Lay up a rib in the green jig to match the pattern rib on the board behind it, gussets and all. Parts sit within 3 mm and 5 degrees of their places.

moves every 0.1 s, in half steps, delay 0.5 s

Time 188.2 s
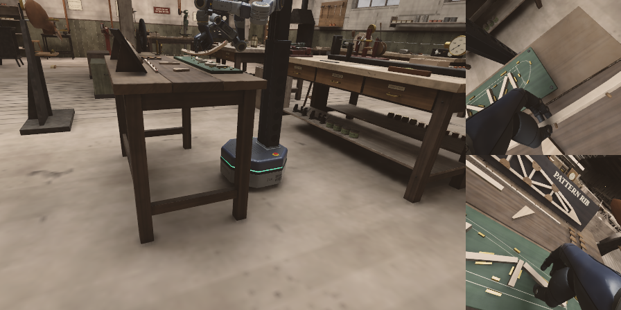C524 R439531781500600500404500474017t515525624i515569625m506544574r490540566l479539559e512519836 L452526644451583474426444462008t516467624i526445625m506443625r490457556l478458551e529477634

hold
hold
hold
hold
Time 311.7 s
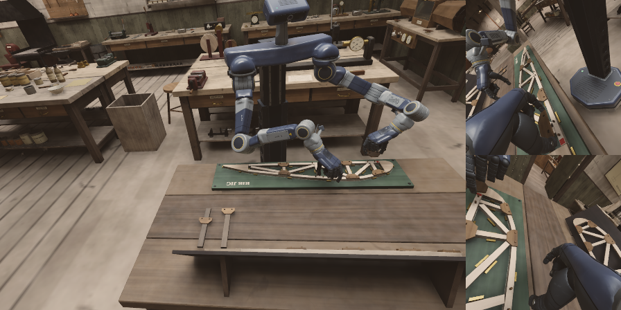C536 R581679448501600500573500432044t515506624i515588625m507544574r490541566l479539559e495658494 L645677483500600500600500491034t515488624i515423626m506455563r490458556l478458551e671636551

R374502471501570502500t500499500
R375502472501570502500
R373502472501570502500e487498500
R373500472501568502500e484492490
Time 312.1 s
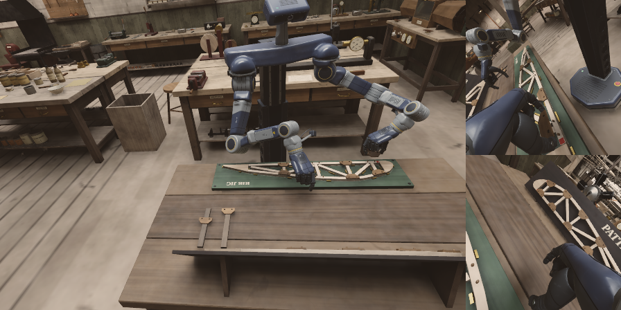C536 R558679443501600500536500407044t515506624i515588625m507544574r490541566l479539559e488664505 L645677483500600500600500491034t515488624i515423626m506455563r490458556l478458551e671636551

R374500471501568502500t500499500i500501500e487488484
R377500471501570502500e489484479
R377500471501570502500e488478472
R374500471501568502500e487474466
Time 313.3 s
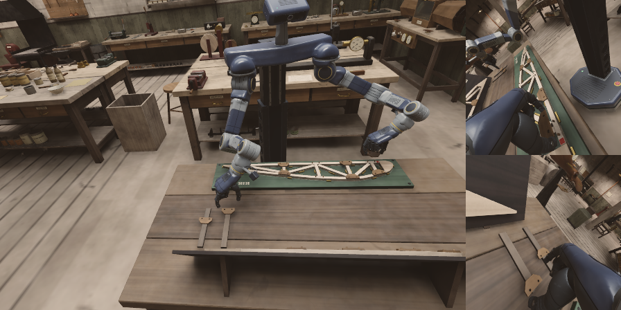C536 R477679423500600500407500464047t515504624i515590625m507544574r490541566l479539559e479658500 L645677483500600500600500491034t515488624i515423626m506455563r490458556l478458551e671636551

hold
R501500502
hold
hold
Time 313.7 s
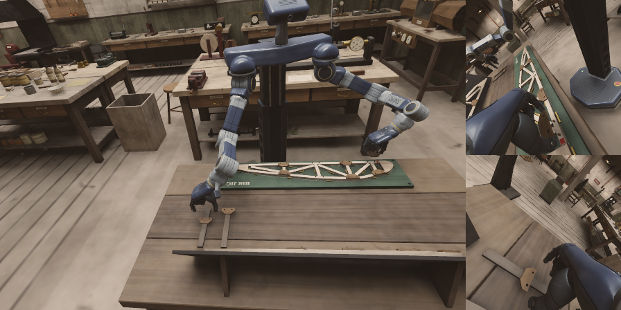C536 R452683417500600501401500512048t515504624i515590625m507544574r490541566l479539559e477649491 L645677482500600500600500491034t515488624i515423626m506455563r490458556l478458551e671636551

hold
R502498504
hold
hold
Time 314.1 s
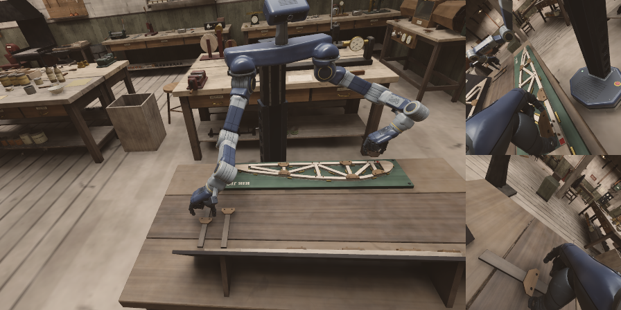C536 R451687417500600500401500514048t515504624i515590625m507544574r490541566l479539559e478649491 L645677483500600500600500491034t515488624i515423626m506455563r490458556l478458551e671636552

hold
R499514503 L498514501
R500530504 L498528501
R502534504 L497532499
R501526502500500500500t500504500i500496500 L500526500499502498500
R499514503 L500514500
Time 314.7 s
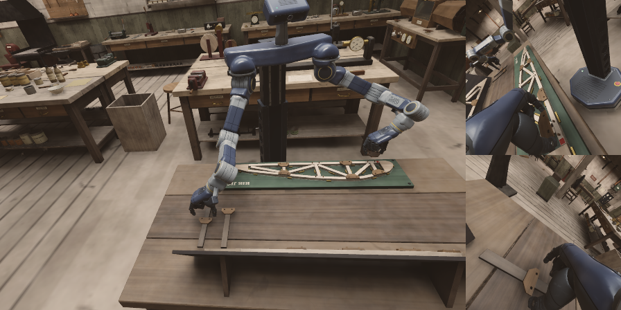C536 R451687417500600500401500514048t515504624i515590625m507544574r490541566l479539559e478649491 L645677483500600500600500491034t515488624i515423626m506455563r490458556l478458551e671636551

R499504503t500504500i500495500 L498504501
Rt500504500i500495500
Rt500504500i500495500
Rt500504500i500495500
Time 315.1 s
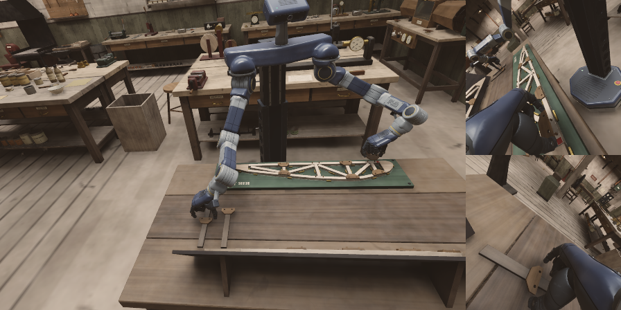C536 R451692417500600500401500514048t515504624i515590625m507544574r490541566l479539559e478651492 L645681482500600500600500492034t515488624i515423626m506455563r490458556l478458551e670638551

Rt500504500i500495500
Rt500504500i500495500
R499494503t500501500i500498500
R499472503t501507499i501493499m500500498r500500498l500500499
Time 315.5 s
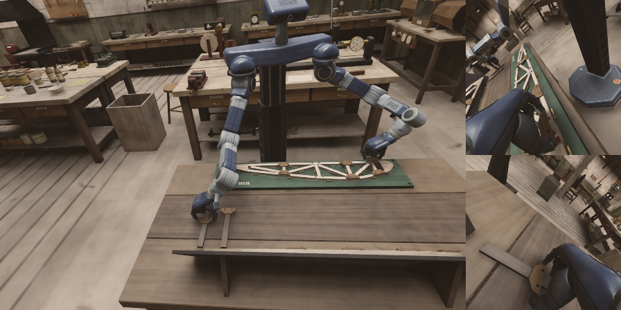C536 R451694417500600500401500514041t515508624i515584625m507544574r490541566l479539559e479651492 L645683482500600500600500491034t515488624i515423626m506455563r490458556l478458551e669639551

R504448503500498500500t501513499i502488499m500500497r500500497l501500497
R520432508500486500500t501514499i502486498m500500497
R540430515500472500500t501516499i502484498m500500497r500500497l501501497
R568454528500452500500m500500497r500500497l500500497
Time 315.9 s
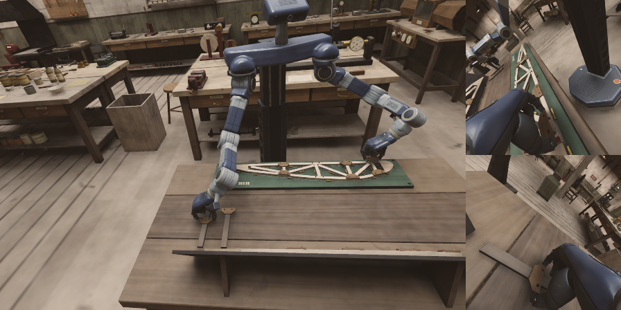C536 R451694417500600500401500514035t515511624i515580625m507544574r490541566l479539559e479651492 L645683482500600500600500491034t515488624i515423626m506455563r490458556l478458551e669639551

R593482535502436499500t501515498i501484498m500500497e500546552
R602496540502430499500m500500497r500500497l500500498e503546557
R603498537500430500500e508542554 Lt502485498r500499500
R603500537500428500500m500500497r500501497l500501498e511536551
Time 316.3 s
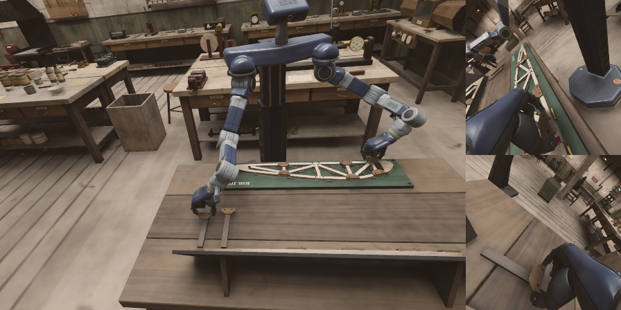C536 R453685418500600500400500510034t515513624i516579625m507544571r490541564l479539557e478651492 L645683482500600500600500491034t515488624i515423626m506455563r490458556l478458551e669639551

R603500537502428499500e511530546
R603498537501430497500t501516498m500500497r500501498e510524540
R603498537501430497500e509520536
R601498538500428500500m500501498r499501498l500501499e509518531
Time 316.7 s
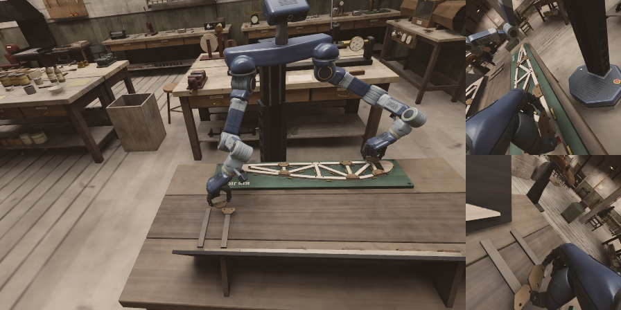C536 R471678424500600500406500467033t515513625i515578626m507544568r490540560l479539554e478659503 L645683482500600500600500491034t515488624i515423626m506455563r490458556l478458551e669639551

R603498537500428500500e508514525
R601498538501430497500e507508517
R601498538501430497500e505504509
R601498538499430498500e503500501
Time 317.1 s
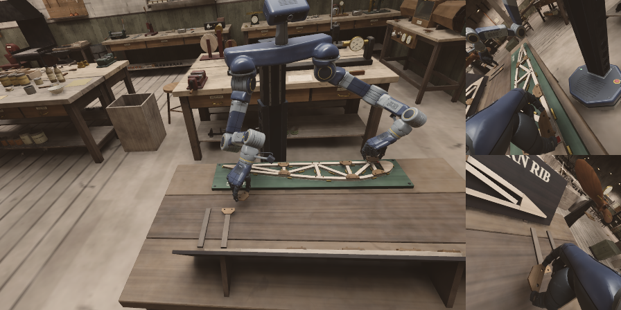C536 R491678431499600500431500428033t515513624i515578626m507544565r490541558l479540552e480667513 L645683482500600500600500491034t516488624i515423626m506455563r490457556l478458551e669639551

R601498538500428500500
R601496538502428499500
R602496535501430497500
R602498535501430497500
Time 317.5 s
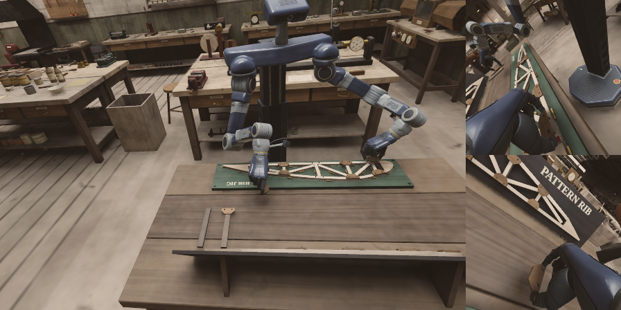C536 R516678440499600500484500401034t515513624i515578626m507545563r490542556l478541551e482670519 L645683482500600500600500491034t516488624i515423626m506455563r490457556l478458551e669639551

R600498536500430500500 Lt499485498
R600498536499430498500e507470440
R598498537501430497500
R584498531502440499500
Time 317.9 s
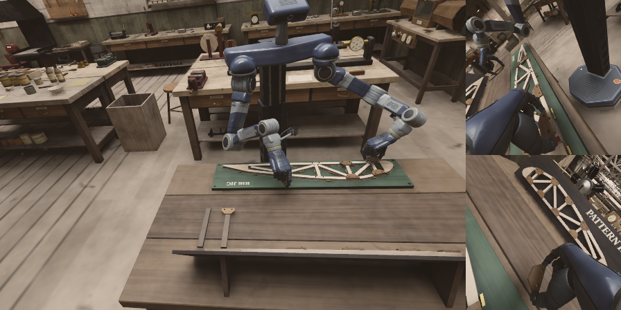C536 R536677447499600500531500405034t515513624i515578626m507545563r490542556l478541551e482669517 L645683482500600500600500491034t516488624i515423626m506455563r490457556l478458551e669639551

R568496523502452499500
R546496515501468497500 Lt502484498
R528498510499480498500
R518498509499486498500
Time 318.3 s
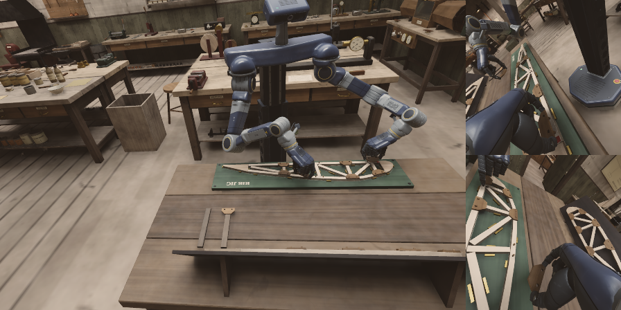C536 R561677455499600499580500439034t515513624i515578626m507545563r490542556l478541551e484664507 L645684482500600500600500491034t515488624i515423626m506455563r490457556l478458551e669639551

R515498508501488497500
R509498504
R501498502500498500500
hold
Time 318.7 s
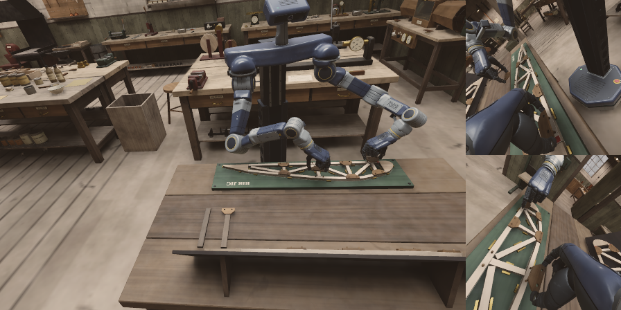C536 R576677460499600500596501471034t515513624i515578626m507545563r490542556l478541551e489658496 L645684482500600500600500491034t515488624i515423626m506455563r490457556l478458551e669639551

hold
hold
hold
R496500502
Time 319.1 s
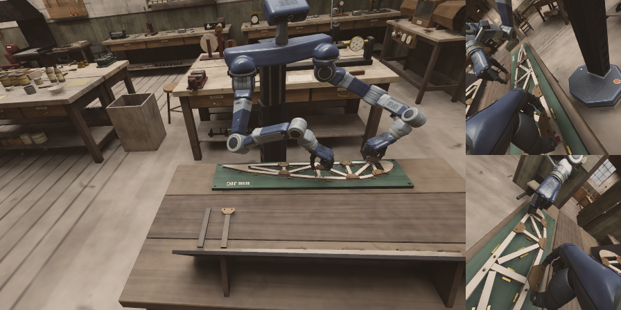C536 R581677462500600500598500481034t515513624i515578626m507545563r490542556l478541551e491657494 L645683482500600500600500491034t516488624i515423626m506455563r490457556l478458551e669639551

R496500500 Lt500485499i501516497
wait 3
R496514502 L498502505488500502500
R494528501 L499508507476500506500
R495522503 L497510508473502505500
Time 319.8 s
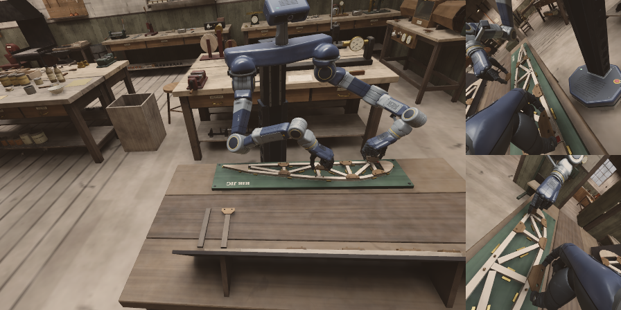C536 R580677462500600500598500481034t515513624i515578626m507545563r490542556l478541551e491657494 L645684482500600500600500491034t516488624i515423625m506455563r490457556l478458551e669639551

L497510506475502504500e489520535
L497510504486502503500
L499510503t500488499i501511498
L498506501t500496500i500504500
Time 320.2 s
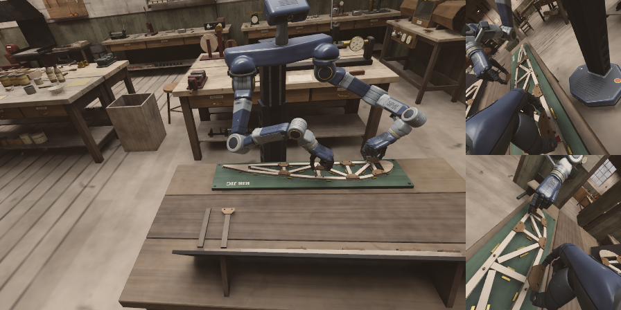C536 R580677462500600500598500481034t515513624i515578626m507545563r490542556l478541551e491658495 L645684482500600499600500491035t515489624i515423625m506455563r490457556l478458551e669640553

Rt502516498r500501500l500501500 Lt500501500i500499500
Lt500502500i500498500
Lt500504500i500497500
Lt500505500i500496500
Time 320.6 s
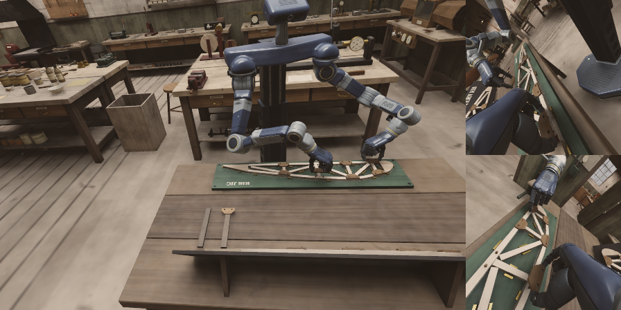C536 R580681462500600500598500481034t515513624i515578626m507545563r490542556l478541551e490659497 L645686482496598480599502489035t515489624i515423625m506455563r490457556l478458551e667644561

Lt500506500i500493500m500501505r500502504l500502503
Li501494500m500502507r500501504l500501504
L498496501t501503500m500502508r500502507l501502505
L497476499508500498500m500500506l501501502
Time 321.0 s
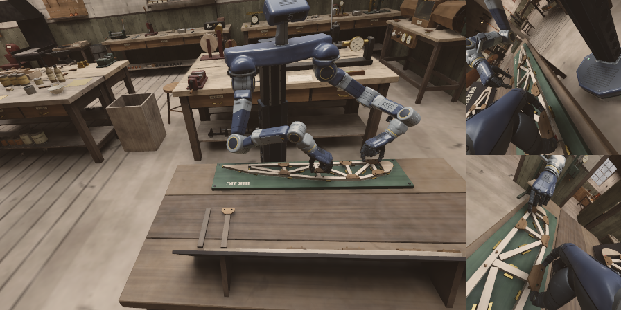C536 R580681462500600500598500481034t516513624i515578626m507545563r490543556l478542551e490659497 L645687482496598480599502489037t515490624i514421625m506455563r490457556l478458551e667645561

L497454499519500497500t500499500m500499504r500500503l501502503
L496448497527500495500t500496500r500500502l501501503
L496456497529500494500r500500502
L496474497518500495500t500497500m500500501r500500502l500500502
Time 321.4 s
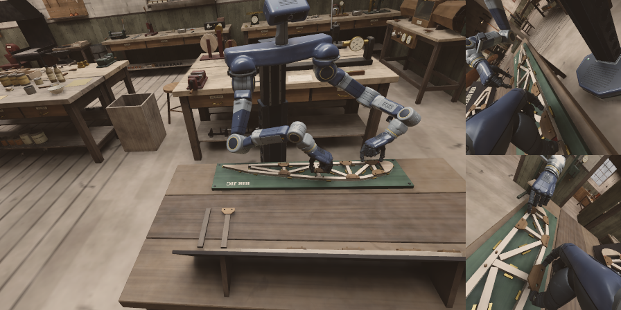C536 R580681462500600500598500481034t516513624i515578626m507545563r490543556l478542551e490659497 L645687482496598480599502489045t515496625i514415625m506457567r490459559l478459553e667645561

hold
L497498504r500500501
hold
R496500502
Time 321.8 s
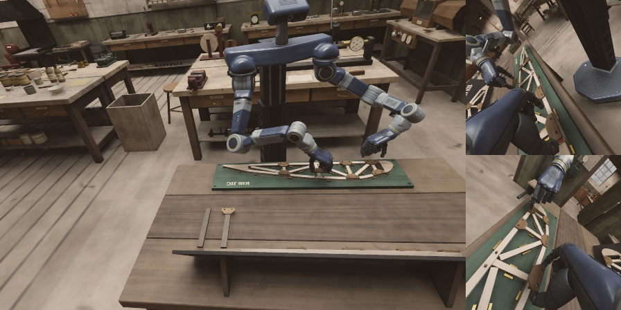C536 R580681462500600500598500481034t516513624i515578626m507545563r490543556l478542551e490659497 L645680482498600492599501489046t515496625i515413625m506456573r490459564l479461557e670639555

hold
R498506501
R499516503
R497522504
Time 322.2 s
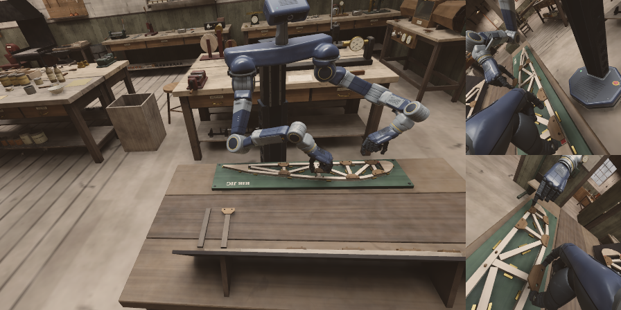C536 R580681462500600500598500481034t516513624i515578626m507545563r490543556l478542551e490659497 L645677482500600500599500489043t515493624i515413625m506457574r490459566l479461559e671636550

R497522504
R498518501
R498514501
R496508502t500508499i500492499
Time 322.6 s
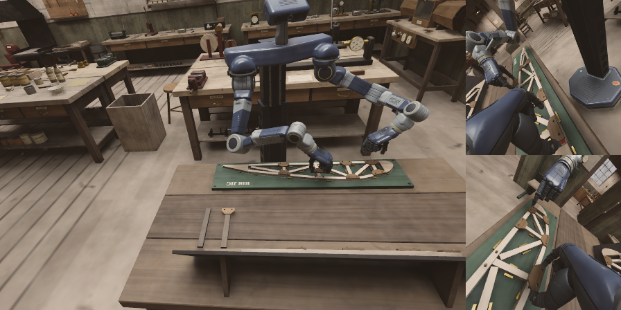C536 R580681462500600500598500481034t516513624i515578626m507545563r490543556l478542551e490659497 L645677482500600500599500489043t515493624i515413625m506457574r490459566l478461559e671636550

Rt499500500i500499500
R498500501t500498500i500502500
Rt500497500i500503500
Rt500497500i500504500
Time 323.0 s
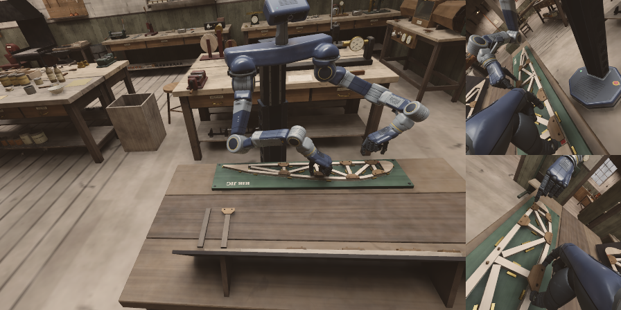C536 R580686462500600500598500481034t516513624i515578626m507545563r490543556l478542551e490661499 L645677482500600500599500489043t515493624i515413625m506456574r490459566l478461559e671636550

Rt500495500i500507500m500499503r500499502l500499501
Rt500498500i500507500m500499507r500500504l501498505
Ri500506500m500498507r500499504l500499503
R494484501i500501500m500500506r500497504l501499505
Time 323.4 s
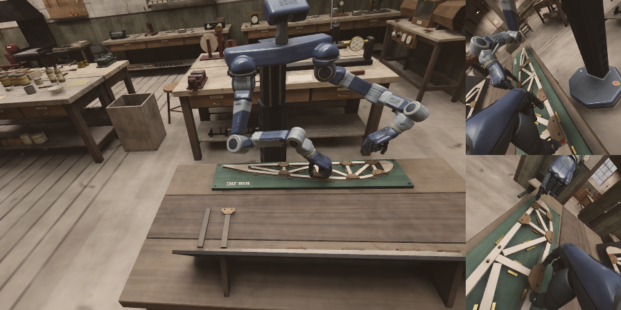C536 R580687462500600500598500481036t516511624i515579626m507545563r490543556l478542551e490661500 L645677482500600500599500489043t515493624i515413625m506457574r490459566l478461559e671636550

R483460498i500499500m500500505r500498504l501499504e490482480
R456452489500498500500t499500500m500501504r500500504l500499502
R420468476500496500500r500501503l500500502
R392486466500496500500t500499500r500500502l500500502
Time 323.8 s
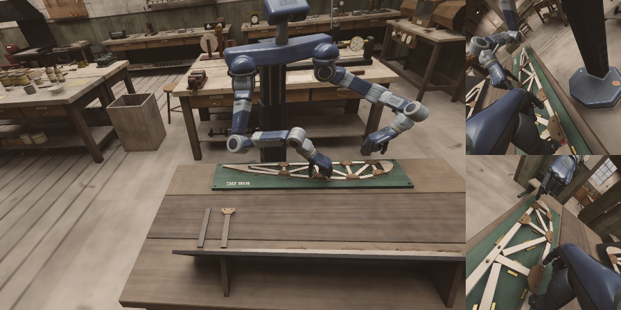C536 R580687462500600500598500481043t515507624i515586626m507544566r490542558l478541552e490661500 L645677482500600500599500489043t515493624i515413625m506457574r490459566l478461559e671636550

R381494462500496500500t500499500
R380498463500496500500i500501500r500499501
R380500463501496502500r500500501
R381500462501496502500t500499500e455486512
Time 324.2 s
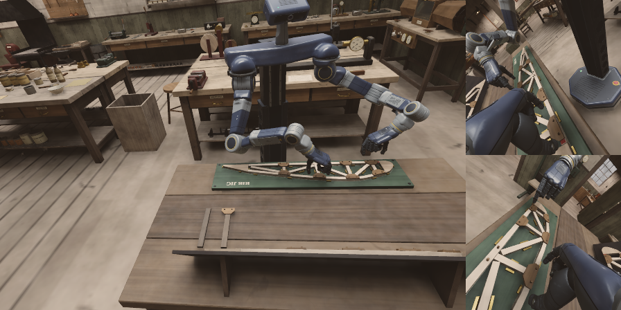C536 R576681460500600500598500482043t515507624i515587626m507543573r490540563l479539558e487659498 L645677482500600500599500489043t515493624i515413625m506457574r490459566l478461559e671636550

R380498461500496500500
R380498461500496500500t500499500i500501500
R381500462501496502500t500499500
R382500464501496502500t500499500i500501500
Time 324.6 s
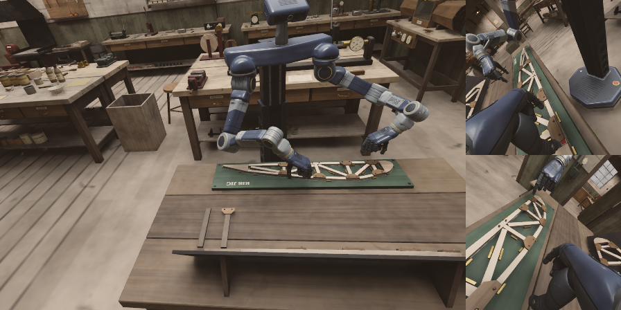C536 R551679452500600499599499485044t515506624i515587626m507544574r490540566l478539559e477660504 L645677482500600500599500489043t515493624i515413625m506457574r490459566l478461559e671636550

R382498464500496500500t500499500e463466490
R381498462500496500500t500498500i500501500e463460485
R381500462501496502500e468458478
R385504465i500501500e474456475
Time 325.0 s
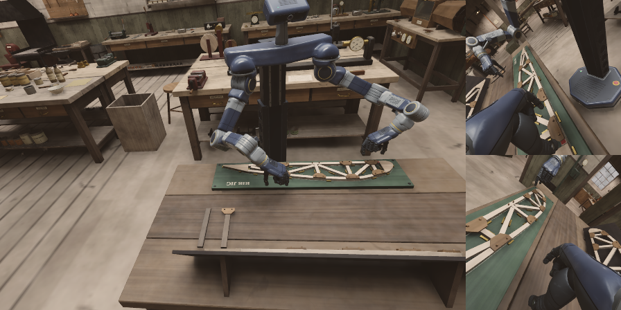C536 R529679445501600499599499487045t515506624i515588626m507544574r490540566l478539560e468657507 L645677482500600500599500489043t515493624i515413625m506457574r490459566l478461559e671636550

R390510467498496501500
R416522474
R454542485
R482540496
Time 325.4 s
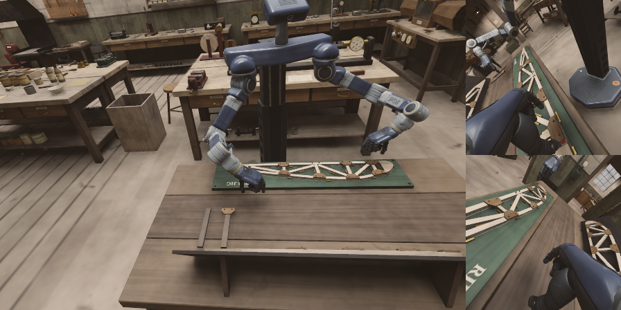C536 R500679435501600500600499491047t515505624i515589626m507544574r490540566l478539560e460651506 L645677482500600500599500489043t515493624i515413625m506457574r490459566l478461559e671636550

R496520502
hold
hold
hold
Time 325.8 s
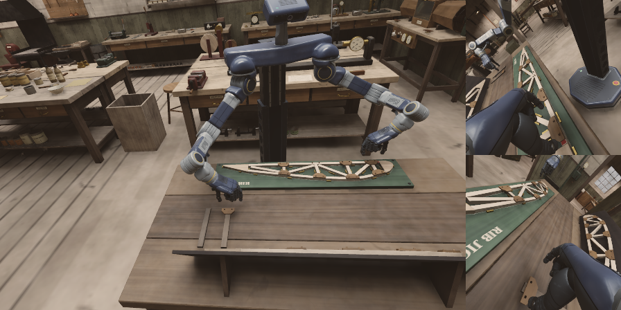C536 R477682428501600500600499493048t515504624i515590626m507544574r490540566l478539560e456642501 L645677482500600500599500489043t515493624i515413625m506457574r490459566l478461559e671636550

hold
hold
R503498501
hold
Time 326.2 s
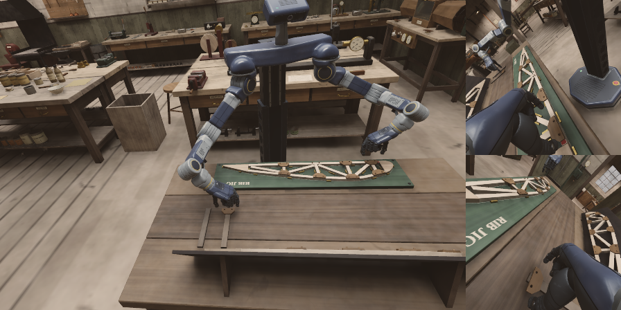C536 R474687427500600500600500494048t515504624i515590626m507544574r490540566l478539560e457643500 L645677482500600500599500489043t515493624i515413625m506457574r490459566l478461559e671636550

hold
R501498502
hold
R501502502
R500514504
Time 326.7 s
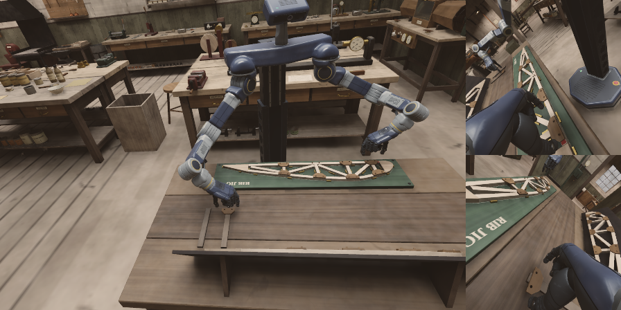C536 R475687427500600500600500493048t515504624i515590626m507544574r490540566l478539560e457643500 L645677482500600500599500489043t515493624i515413625m506457574r490459566l478461559e671636550

R500528504
R499532503
R501526502t500504500i500497500
R501514502i500496500
Rt500504500
Rt500504500i500496500
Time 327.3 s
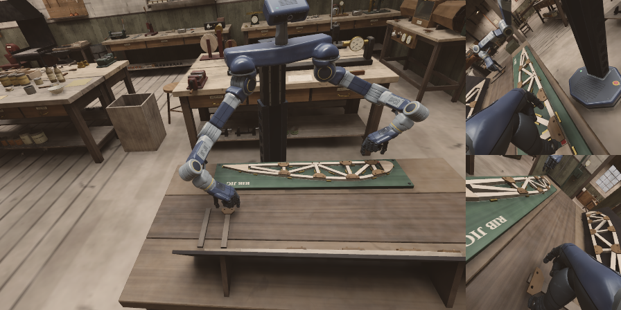C536 R475689427500600500600500493048t515504624i515590626m507544574r490540566l478539560e457643501 L645677482500600500599500489043t515493624i515413625m506457574r490459566l478461559e671636550

Rt500504500i500496500
Rt500504500i500496500
R499500503t500504500i500496500
Rt500504500i500496500
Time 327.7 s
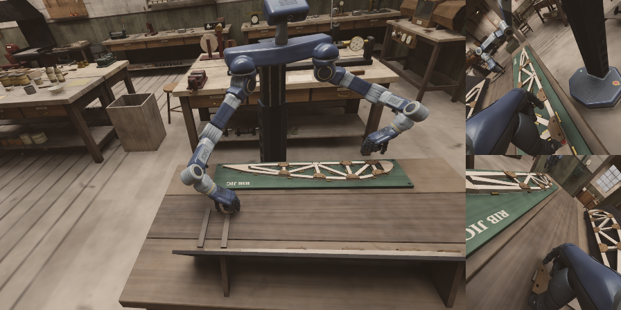C536 R475694427500600500600500493044t515506624i515587626m507544574r490540566l478539560e458645501 L645677482500600500599500489043t515493624i515413625m506457574r490459566l478461559e671636550

Ri500495500
Rt500501500i500497500
Rt501507499i501492499m500500498r500500498l501500498
Rt501513498i501487498m500500497r500500497
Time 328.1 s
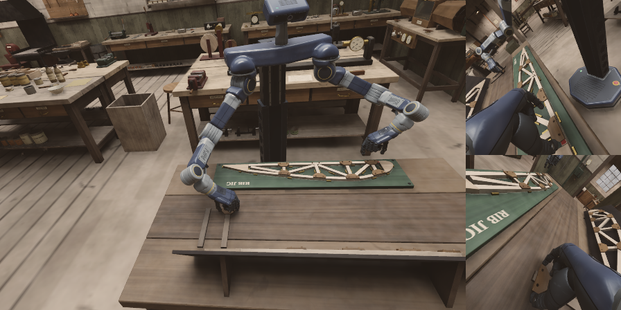C536 R475694427500600499600500493037t515511624i515582626m507544574r490540566l478539560e458645501 L645677482500600500599500489043t515493624i515413625m506456574r490459566l478461559e671636550

R501494502t501514498i501487498m500500497l501500497
R501474502t501516498i502485498m500500497r500500497
R502450504i502485498m500500497r500500497l501500498
R514432511m500500497r500500497l501500498e486488503
R533430521m500500497r500500497l500500498e487496509
R562452538
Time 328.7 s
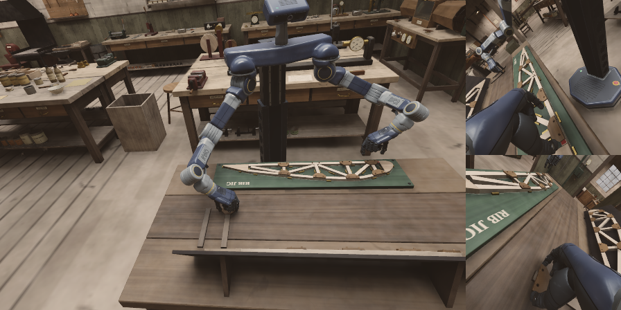C536 R475694427500600499600500493034t515513624i515579625m507544572r490540565l479539558e458645501 L645677482500600500599500489043t515493624i515413625m506456574r490459566l478461559e671636550

R588482553m500500497r500501497l500500498
R601496560502500499500
R603498559i501485498m500500497r500501498l500501498
R603500559e525538527
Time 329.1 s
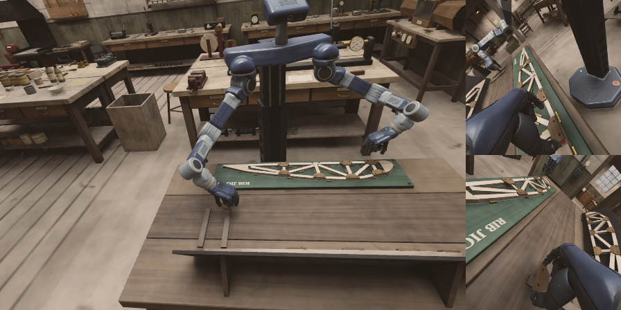C536 R476685428500600499600500493033t515513624i516579625m507544569r490540561l479539556e456643501 L645677482500600500599500489043t515493624i515413625m506457574r490459566l478461559e671636550

R603500559e526534525
R601500560500502500500m500501499r499501499l500501499e531532520
R601500560e533530516
R603498559e535526511
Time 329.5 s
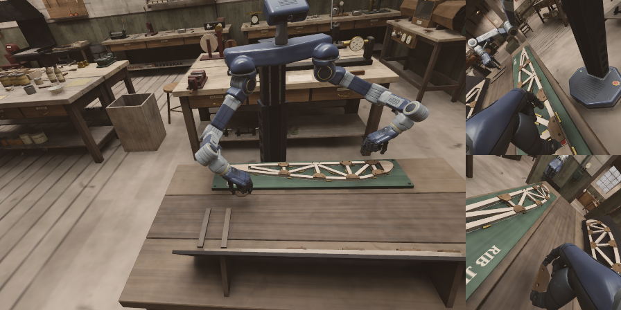C536 R494679438500600499600500493033t515513624i516579625m507544565r490541558l479540553e459651508 L645677482500600500599500489043t515493624i515413625m506457574r490459566l478461559e671636550

R603498559r500501499l500501499e535522507
R601500560e535520502
R601500560e535516498
R600498558501502497500e534512491
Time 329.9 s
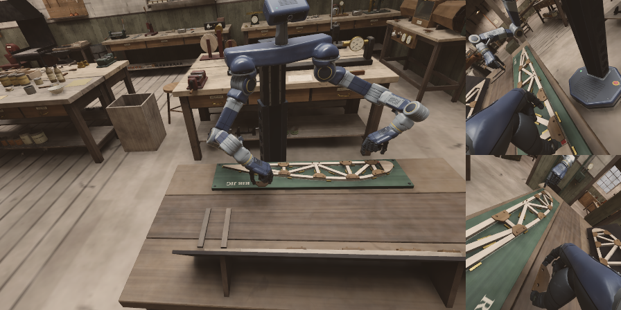C536 R516679451499600500600501493033t515513624i515579625m507544563r490541557l478541552e465659514 L645677482500600500599500489043t515493624i515413625m506456574r490459566l478461559e671636550

R600498558
R601500560
R601500560
R598500559
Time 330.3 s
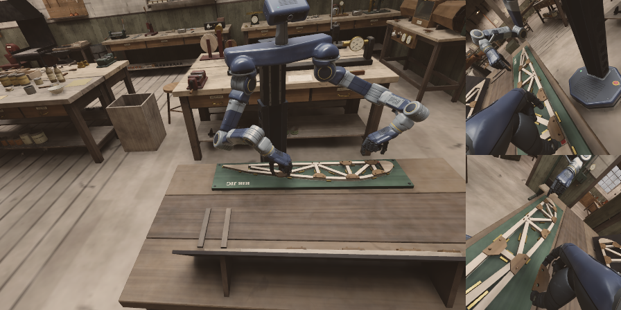C536 R536679462499600500600501492034t515513624i515579625m507545563r490542556l478542551e472664515 L645677482500600500599500489043t515493624i515413625m506457574r490459566l478461559e671636550

R592502556
R567516542
R537528524499502498500
R514522509
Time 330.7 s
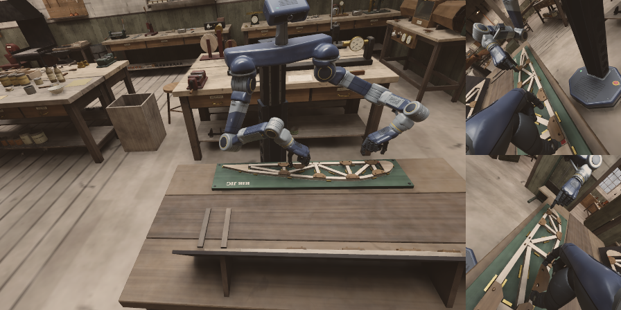C536 R559679474500600500600500491034t515513624i515579625m507545563r490543556l478542551e481666512 L645677482500600500599500489043t515493624i515413625m506457574r490459566l478461559e671636550

hold
hold
hold
hold
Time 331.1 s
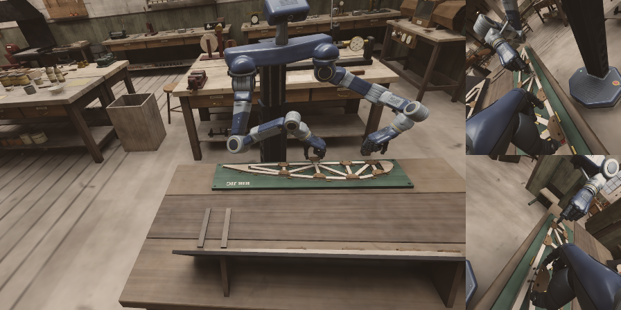C536 R580680486500600500600500492034t515513624i515579625m507545563r490543556l478542551e490666507 L645677482500600500599500489043t515493624i515413625m506457574r490459566l478461559e671636550

hold
R496498502
R495498503
hold
